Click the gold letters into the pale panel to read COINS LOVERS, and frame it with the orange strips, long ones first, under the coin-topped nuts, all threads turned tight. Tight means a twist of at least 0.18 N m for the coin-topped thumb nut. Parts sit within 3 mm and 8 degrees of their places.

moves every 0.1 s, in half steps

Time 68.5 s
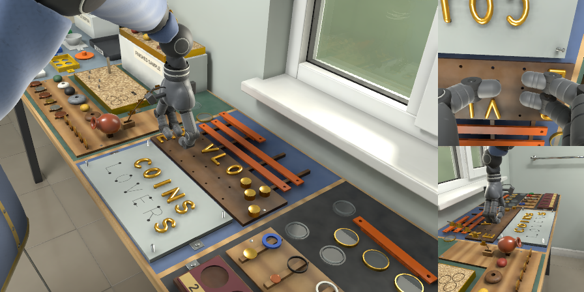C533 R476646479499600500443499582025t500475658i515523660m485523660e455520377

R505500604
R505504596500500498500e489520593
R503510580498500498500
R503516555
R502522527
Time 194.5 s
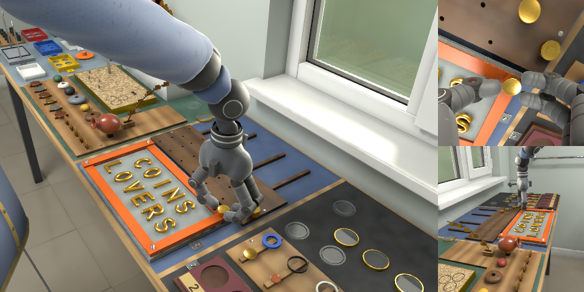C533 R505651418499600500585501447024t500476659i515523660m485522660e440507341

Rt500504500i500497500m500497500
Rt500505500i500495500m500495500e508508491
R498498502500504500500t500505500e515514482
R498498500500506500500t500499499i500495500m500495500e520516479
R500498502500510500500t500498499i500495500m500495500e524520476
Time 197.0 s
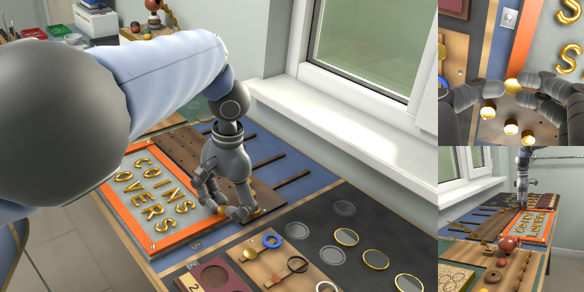C533 R505650418500600501428499569013t500481658i515517660m485517660e467538317

R496500501500596502500e515524492
R498500502500594500500
R498500502498594500500
R498500502500596500500e515522492
R498500502500592500500t500512494i500487492m500487493e505508495
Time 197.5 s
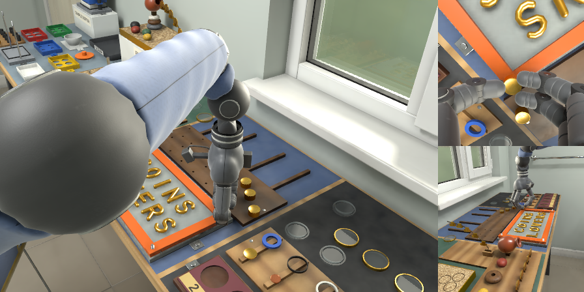C533 R505650418500600500517500598013t500481658i515517660m485517660e471543315

R498500502500578500500e485476508
R498500502500564500500e473458516
R498500502500556500500
R498500502500552500500e502502500
R500500500500552500500
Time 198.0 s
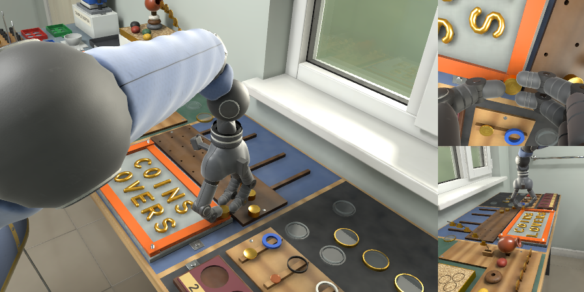C533 R505650418499600500571500571013t500481658i515516660m485517660e467538317

R500500500498548500500
R500500500500534500500
R498498502500494500500
hold
hold
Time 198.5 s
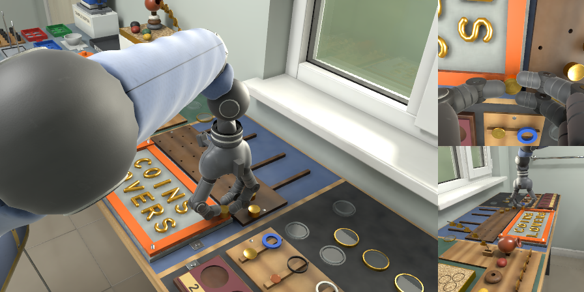C533 R505650418499600500581501559013t500481658i515516660m485517660e468540316

hold
Rt500512496m500487492
Rt500509497i500490494m500489494
Rt500503499i500496498m500496498
Rt500499500i500501500m500501500
Rt500498500i500502500m500502500
Rt500496500i500504500m500504500
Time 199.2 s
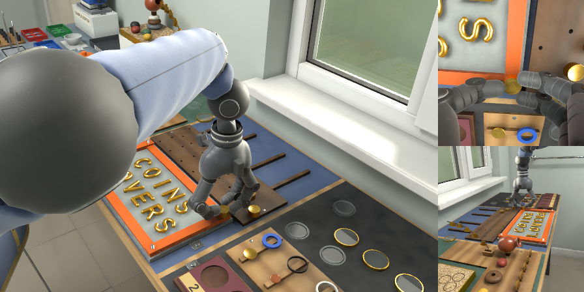C533 R505650418499600500581500559015t500480658i515518660m485518661e468539317

Rt500495500i500505500m500505500
Rt500494501i500507500m500507500
Rm500505500
hold
hold
R500496502
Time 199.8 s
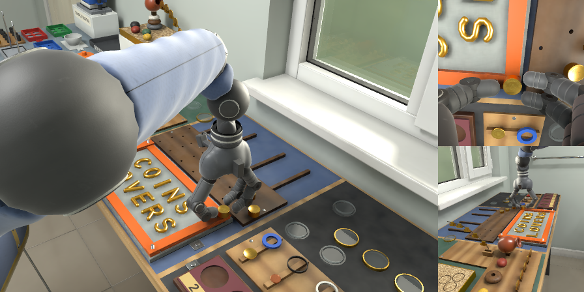C533 R505650418499600500581500559029t500473659i515525661m485525661e468540316

R500484502500498500500
R499470504500492500500
R504468511500466498500e486476512
R512474516500440498500e486474522
R515482519500428500500e490478527
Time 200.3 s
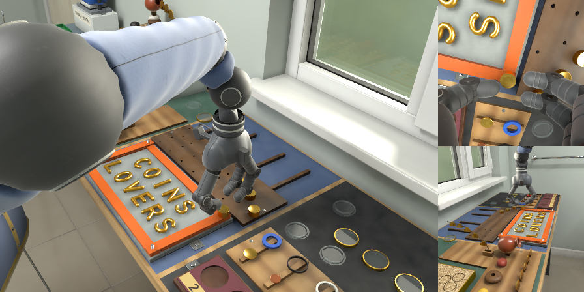C533 R506645420500600500564500577029t500473659i515525661m485525661e465535319

R515490519500426500500e493484527
R515492521500424498500e495484528
R515496519500424498500e496484526
R515498519500424498500e495486528
R515498519500426498500e493486529
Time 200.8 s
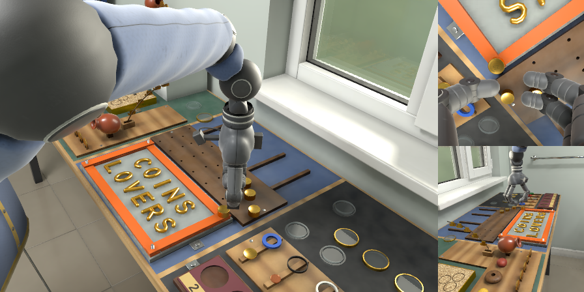C533 R510644424500600500505500600029t500473659i515525661m485525661e463530327

R513496520500426498500e493486529
R513496520500426498500e495486530
R515498519500424498500e495486532
R515498519500426498500e493486531
R513498518500426498500e493486533
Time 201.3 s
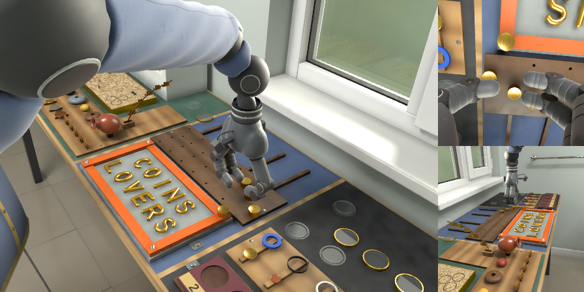C533 R515644430501600500434500575029t500473659i515525661m485525661e461525335

R515498519498426498500e493486533
R515500521498424498500e492486535
R515502521500424498500e492488535
R513504518500426500500e492490535
R514510516500430500500e496494534
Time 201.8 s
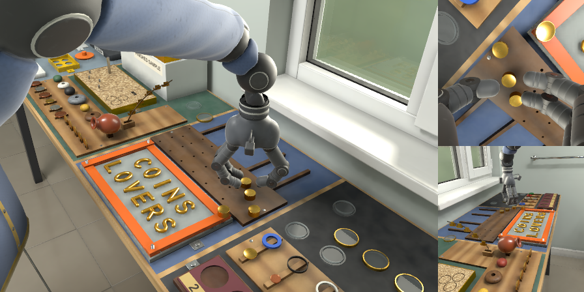C533 R520644434501600500401501514029t500473659i515525661m485525661e457520345

R510518514500450498500
R503520509500472498500
R500514502
hold
hold
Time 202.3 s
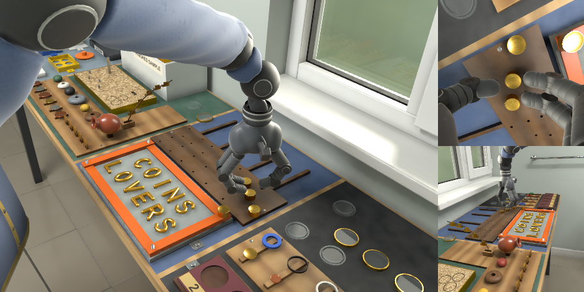C533 R521649436501600501401501488029t500473659i515525661m485525661e458520348

hold
R495510503
R495524503498500498500
R495528503
R498520502
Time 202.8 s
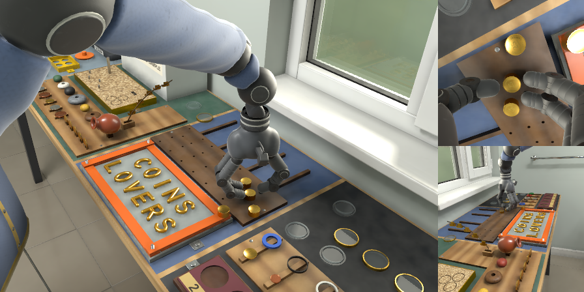C533 R521653436502600500401502488029t500473659i515525661m485525661e460522349

R498510502
hold
hold
hold
Rt500507500i500494500m500494500
hold
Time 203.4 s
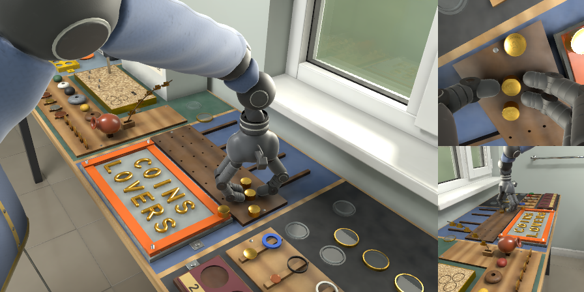C533 R521655436502600500401502489029t500474659i515525661m485525661e461523349

Ri500494500m500494500
Rt500503500i500494500m500494500
Rt500497500i500499500m500494500
Rt500499499i500498499m500498499
Rt500505496i500495497m500497497
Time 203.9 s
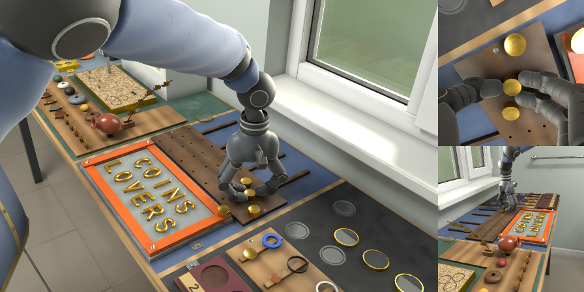C533 R521655436502600500401502489018t500477659i515519661m485517661e461523349

Rt500508496i500494497m500496497
R498488502
R498474502t500507497i500493497m500495497
R491458494500488500500
R478446484500468502500
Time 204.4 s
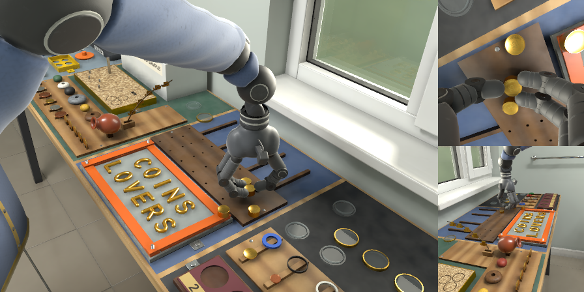C533 R520650436502600500401502485015t500480657i515518660m485517660e458521348

R464450474498448502500t500506498m500494498e466472472
R455470466498434500500t500507497m500493497e472480461
R454490462498426500500t500509496i500491496e479486456
R452496462498424502500m500492496e488498449
R450498461498424502500t500509496e483496453
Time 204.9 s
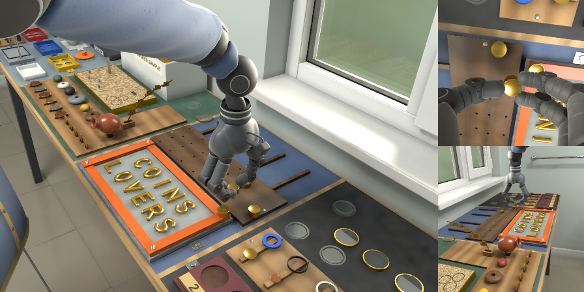C533 R509643426502600500427502431014t500480657i515518660m485517660e450515337

R450498461498424502500i500490495e491502446
R449496463498422502500e488500449
R450500461497422504500e481496456
R450498461497424504500e488506447
R450496461500424502500e487506445
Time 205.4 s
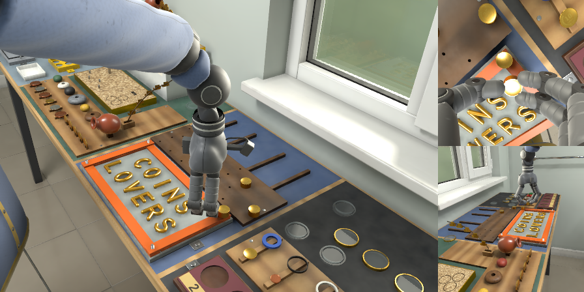C533 R496643415501600500491500400014t500481657i515518660m485517660e445514323

R452498460500424502500e482502448
R452498462498424502500e491512446
R451498464498424502500
R452498462500424502500
R450496461500424502500e487516441
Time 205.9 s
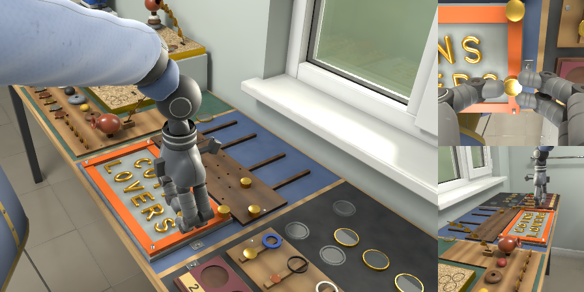C533 R485644405501600500553499415014t500481657i515518660m485517660e439515309

R450498461500424502500e491522442
R454504462498426502500
R453506464498428502500
R462512473500442502500
R478520486500468502500
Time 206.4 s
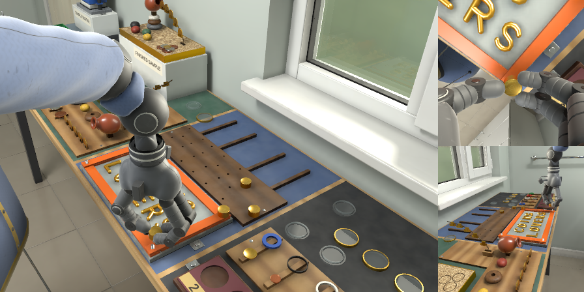C533 R471645394500600500596500472014t500481657i515518660m485517660e434518296

R492518497
R498508502
R498500502500500500500
hold
hold
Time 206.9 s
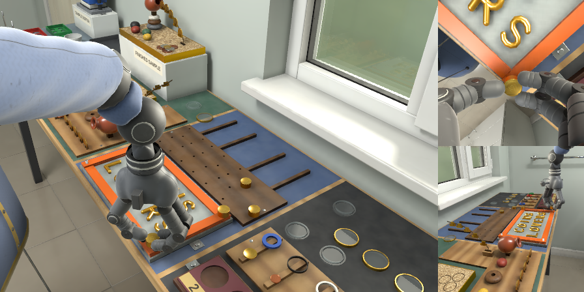C533 R470648393500600500597500477014t500481657i515518660m485517660e436519296

R498502502t500508497m500491495e500500500
R496508499
R496510499
R498510502
R498508502
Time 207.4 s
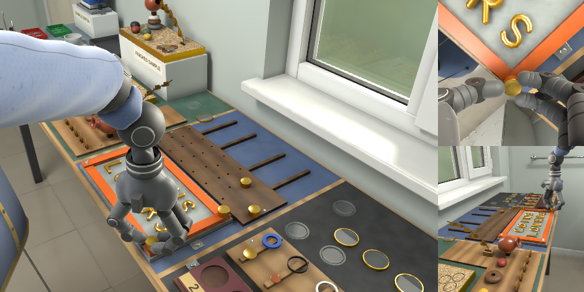C533 R470650393500600500597500477014t500480658i515518660m485516660e436519296

hold
hold
R498498502500538500500
R498500502498578500500e509508497
R498500502498594500500
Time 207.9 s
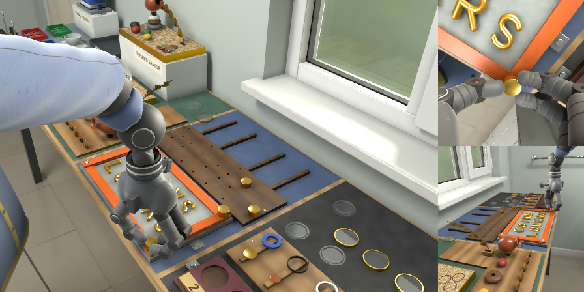C533 R470651393500600500587500451014t500480658i515518660m485516660e438520296

R497500504500596500500e509508495
R498500502500596500500
R498500502500596500500e509512493
R498500502500596500500
R498500502500596500500e510514491
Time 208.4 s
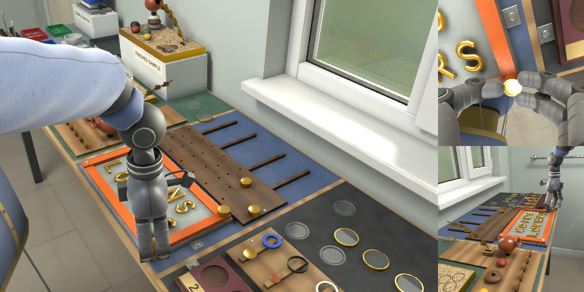C533 R470651394500600500517500401014t500480658i515518660m485516660e440522295

R498500500500596500500
R498500500500596500500e507510493
R498500500498596500500
R498500500498596500500e509512493
R498500500500596500500
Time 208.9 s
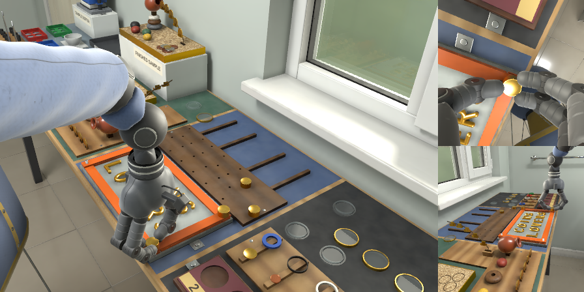C533 R471651394499600499434499425014t500480658i515517660m485516660e441524295

R498500500500596498500e506512489
R498500500498596500500
R498500500498596500500e507510493
R498500500500596500500
R496500499500596498500e504510490
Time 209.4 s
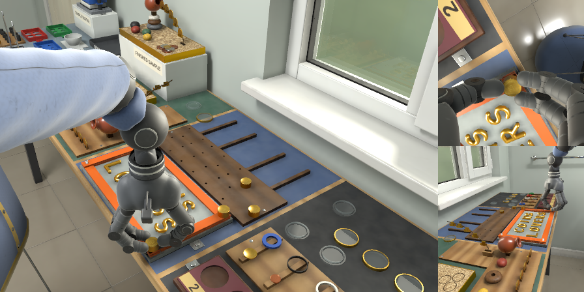C533 R471651393499600500400499505014t500479658i515517660m485516660e443526293

R496500499498596498500
R496500499498596500500e507510493
R496500499500594500500
R496500499500596500500e506512491
R496500499498596500500
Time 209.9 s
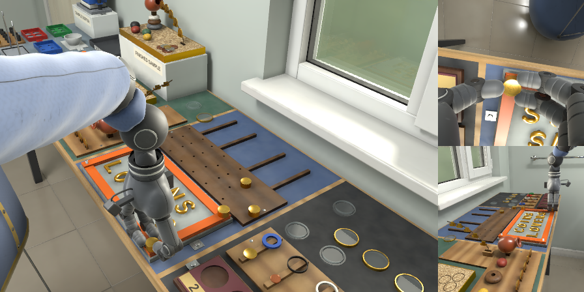C533 R471651393499600500441499580014t500479658i515517660m485516660e444528291

R496500499498596500500e505508495
R496500499498596498500
R496500499498596498500e505510493
R496500499500594500500
R496500501500596500500e507510493
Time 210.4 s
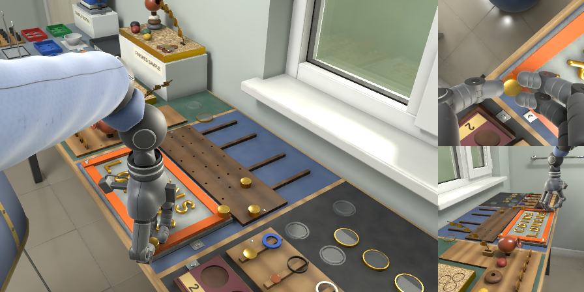C533 R471651393500600500516500599014t500480658i515517660m485516660e446530290

R496500501498596500500
R496500501498596500500e507508497
R496500501498584500500
R496500501500548500500
R496500501500516500500
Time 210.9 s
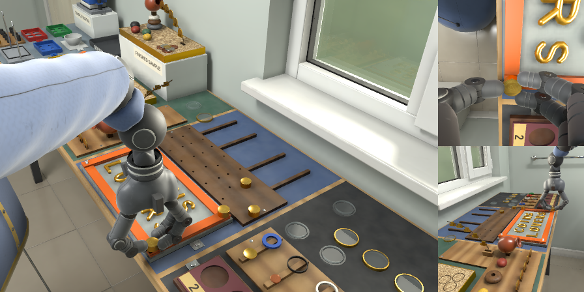C533 R470651393500600500584500554014t500480658i515517660m485516660e447532290

hold
hold
R498498502500500500500
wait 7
R498498502500498500500t500508497i500491495m500493497
R498500502498496500500t500503499i500496498m500497499
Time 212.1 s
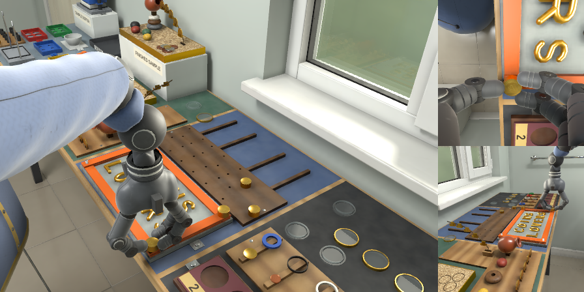C533 R470651393500600500584500554014t500480658i515517660m485516660e447532289

R498500502498494500500t500499500i500501500m500501500
R498500502500488500500t500498500i500502500m500502500
R498500502500458500500t500497500i500503500m500503500
R498498502500424500500t500497500i500503500m500504500e496496501
R500496502500408500500
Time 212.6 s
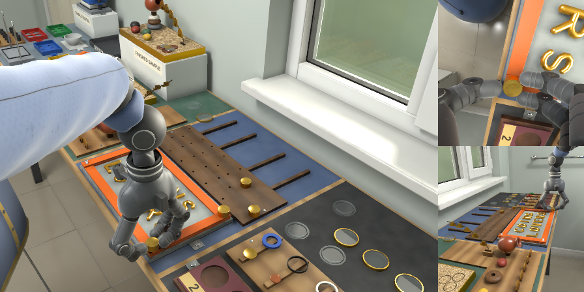C533 R470651393500600500569500572020t500477658i515520660m485519660e447531290

R500496502500404500500t500499500e494494501
R500498502500404500500i500501500m500502500
R500496502500404500500e496496501
R500496502500404500500
R498496502500406500500t500501500e494494501
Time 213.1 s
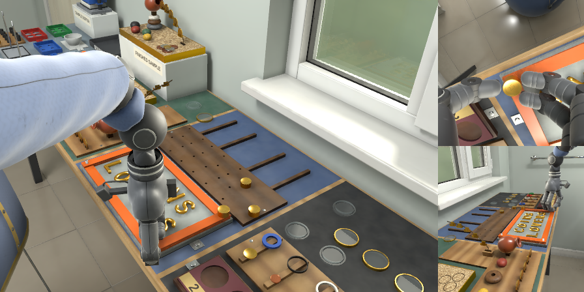C533 R471651393500600500478500598024t500475658i515522661m485522660e445529291

R498498502500406500500
R497498504500404500500e494494501
R499498504500404500500
R500496502500404500500e494494501
R498496502500404500500
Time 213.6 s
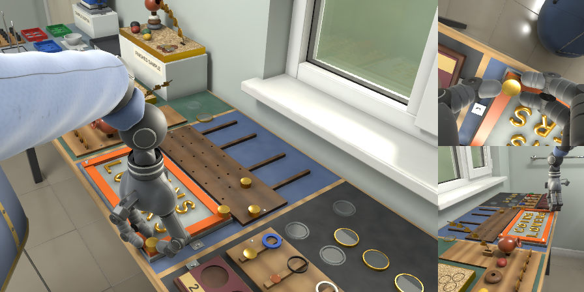C533 R471651393500600500414500552024t500476658i515522661m485523660e444527292

R497498504500406500500e496494501
R497498504500406500500
R498498502500404500500e494494501
R498498502500404500500
R498496502500404500500e494494501
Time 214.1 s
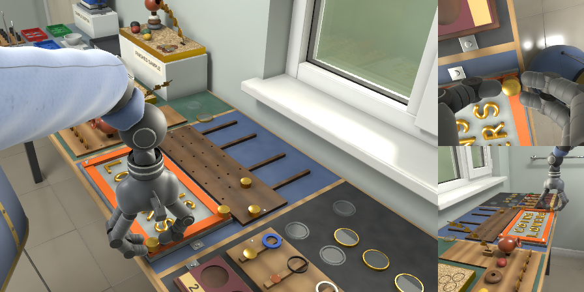C533 R471651393500600500406500465024t500476658i515522661m485523660e442525293

R498498502500406500500
R495498503500406500500e494494501
R495498503500404502500
R498498502500404500500e494494501
R498498502502406500500
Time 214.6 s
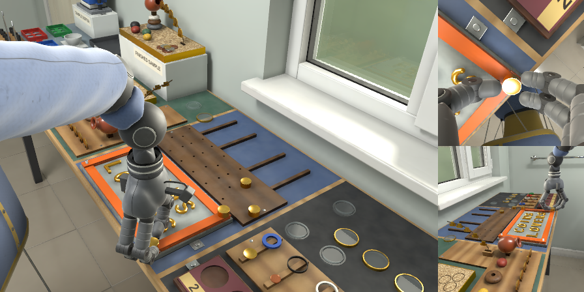C533 R470651394500600499477499403024t500476658i515522661m485523660e441523295

R496496501500406500500e492496499
R498498502500404500500e491494503
R498498502500404500500
R498498500500404500500e494496499
R498498500500406500500
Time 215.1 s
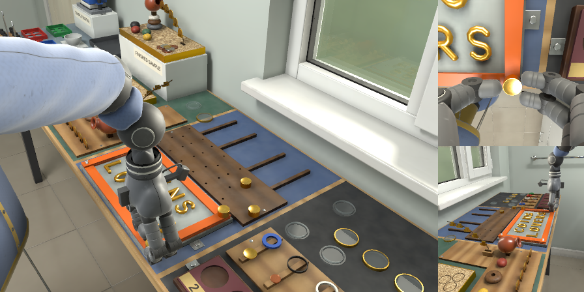C533 R470651393500600499562500421024t500476658i515522661m485523660e439521296

R498496502500404502500e494494499
R498496502500420502500
R498498502500458500500
hold
R498498502500498500500
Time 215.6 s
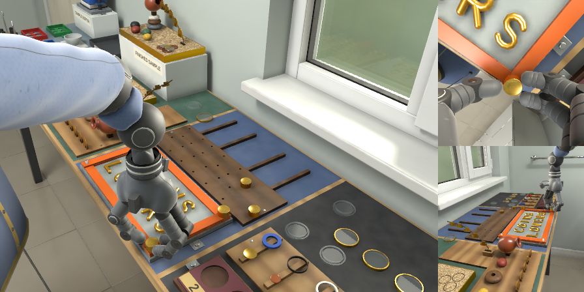C533 R470651393500600499594500465024t500476658i515522661m485523660e438520296

hold
hold
R500498502500502500500t500505500i500494499m500495500
R500498502500504500500
R498498502500506500500m500495500
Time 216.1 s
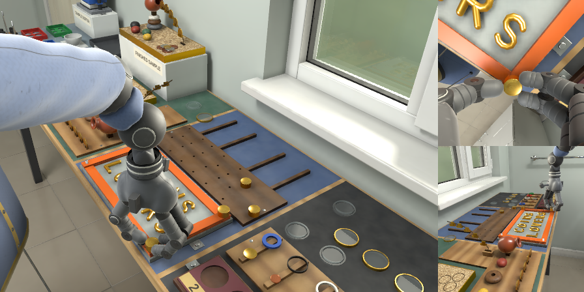C533 R470651393499600499594500465017t500479659i515519660m485519660e438520296

R498498502500512498500t500498500i500501500m500495500
R500498502500542498500t500501499i500498499m500498499e501502496
R500498502500576500500t500505497i500494497m500496497
R499498504500594500500t500510495i500492496m500494496e509508495
R499498504500596500500t500510495i500492496m500493496
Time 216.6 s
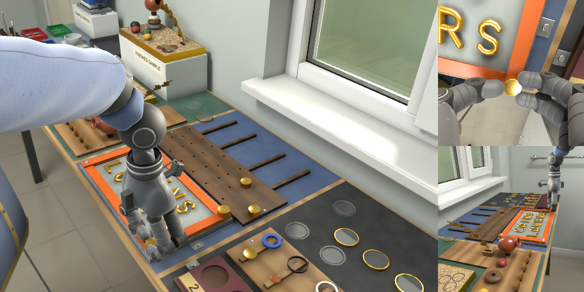C533 R470651394500600500566500424015t500480658i515518659m485517659e439521296

R498498502498596500500e507510495
R500498502498596500500t500509496i500490496m500492496
R498498502498596500500e507510493
R498498502500596500500
R498498502500596500500e508510491
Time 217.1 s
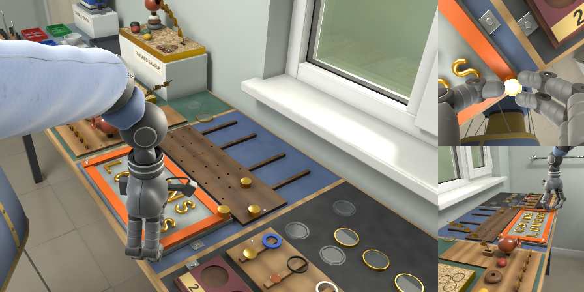C533 R471650394499600500481500402014t500481658i515518660m485517660e441523295

R498498500498596498500
R498498502498596498500e507508495
R498498502500594500500
R498498502500596500500e508512491
R498498502500596500500
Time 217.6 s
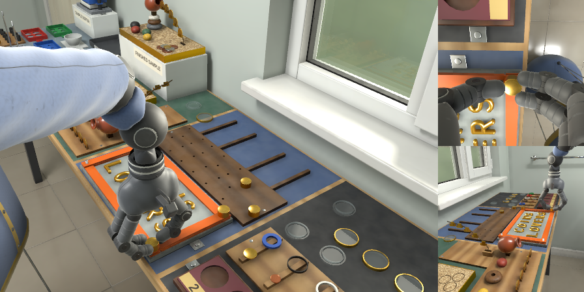C533 R471650394500600500411500454014t500481658i515517660m485517660e442525293

R498498502498596500500e507508493
R498498502498594500500
R496498501500596500500e505508493
R496498501500596500500
R496498501500596500500e505512493
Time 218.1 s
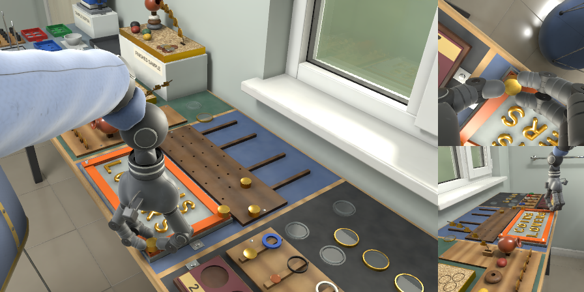C533 R471650393500600500405500532014t500481658i515517661m485517660e444527292

R498498502500596500500
R496498501498596500500e507512493
R496498501498596500500
R497498504498594498500e507508495
R498498502500594498500e503508492
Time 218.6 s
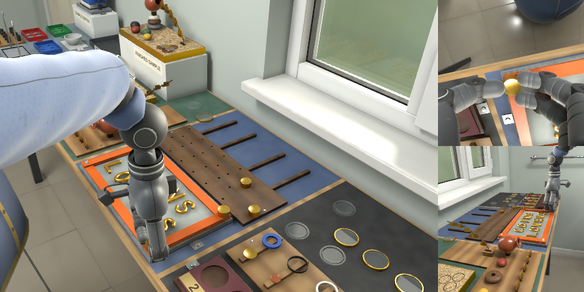C533 R471650393500600499475500597014t500480658i515517661m485516660e445529291

R497498504500596500500
R497498504500596500500e507510493
R497498504500596500500
R497498504498596500500e507510493
R497498504498596500500e505508497
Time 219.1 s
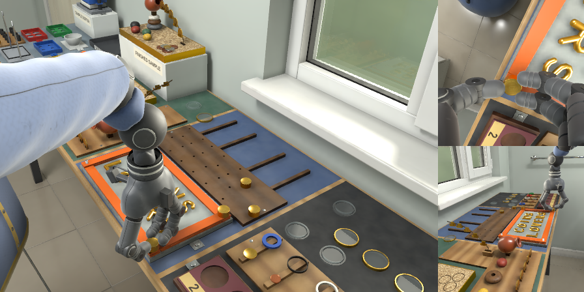C533 R470650393499600500560501580014t500480658i515517661m485516660e447531290

R497498504498582498500i500490494m500493497
R497498504500544500500
R498498502500512500500
hold
R500498502500500500500t500508496i500491494
